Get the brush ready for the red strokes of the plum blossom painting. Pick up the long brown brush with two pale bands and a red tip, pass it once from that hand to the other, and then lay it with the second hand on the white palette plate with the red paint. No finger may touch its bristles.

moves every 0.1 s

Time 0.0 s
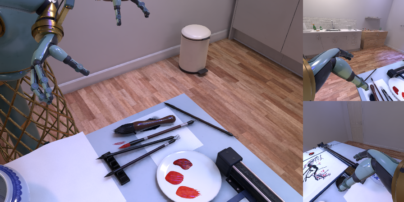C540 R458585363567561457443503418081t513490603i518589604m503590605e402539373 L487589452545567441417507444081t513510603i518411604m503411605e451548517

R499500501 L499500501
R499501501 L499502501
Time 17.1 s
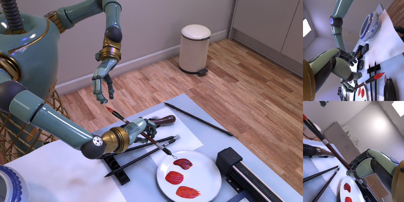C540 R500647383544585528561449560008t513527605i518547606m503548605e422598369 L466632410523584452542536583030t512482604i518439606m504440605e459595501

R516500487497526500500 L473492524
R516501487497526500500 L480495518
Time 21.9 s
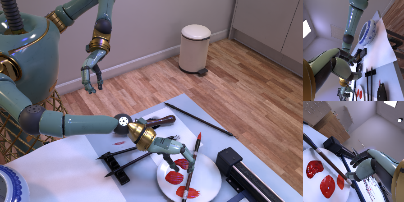C540 R522651362543587476584452475025t512520605i518558605m504557605e428617370 L459630417522585452542536583030t512482604i518439606m504440605e454588509

R474461507
R472463507
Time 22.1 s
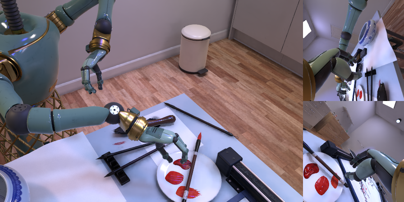C540 R517642363543587476584452475025t512520605i518558605m504557605e423612366 L459630417522585452542536583030t512482604i518439606m504440605e454588509

R475471506
R481481504
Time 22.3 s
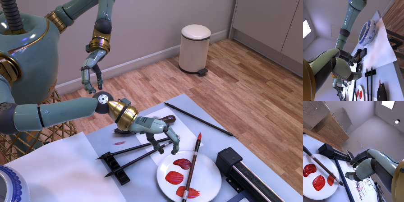C540 R511636364543587476584452475025t512521605i518558605m504557605e419609363 L459630417522585452542536583030t512482604i518439606m504440605e454588509

R490490503
R497497502
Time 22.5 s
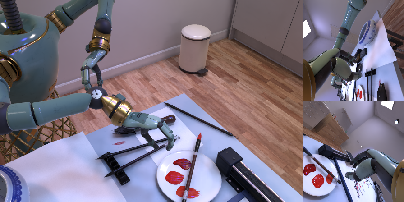C540 R508633364543587476584452475025t512521605i518558605m504557605e417608362 L459630417522585452542536583030t512482604i518439606m504440605e454588509

hold
hold
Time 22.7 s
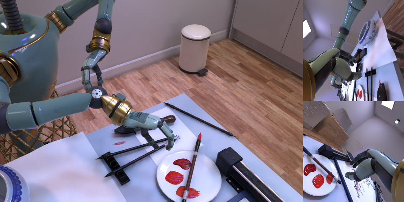C540 R509633364543587476584452475025t512521605i518558605m504557605e417608362 L459630417522585452542536583030t512482604i518439606m504440605e454588509

hold
hold
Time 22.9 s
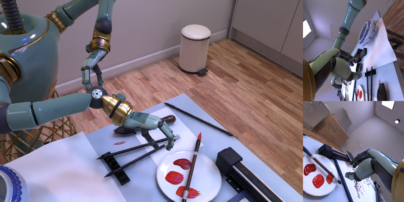C540 R509633364543587476584452475025t512521605i518558605m504557605e417608362 L459630417522585452542536583030t512482604i518439606m504440605e454588509

R499499501
hold
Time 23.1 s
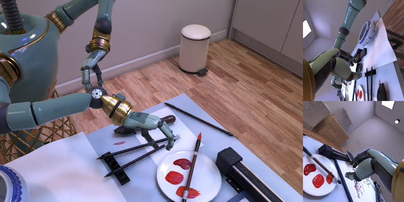C540 R509633364543587476584452475025t512521605i518558605m504557605e417608362 L459630417522585452542536583030t512482604i518439606m504440605e454588509

R499499501
hold
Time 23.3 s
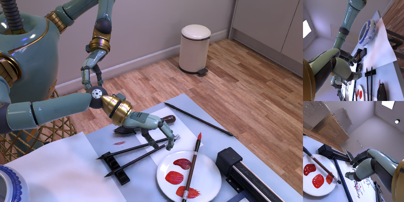C540 R509633364543587476584452475025t512521605i518558605m504557605e417608362 L459630417522585452542536583030t512482604i518439606m504440605e454588509

hold
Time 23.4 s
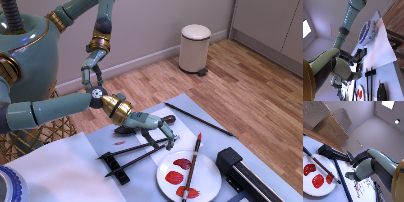C540 R509633364543587476584452475025t512521605i518558605m504557605e417608362 L459630417522585452542536583030t512482604i518439606m504440605e454588509

R499500501
done
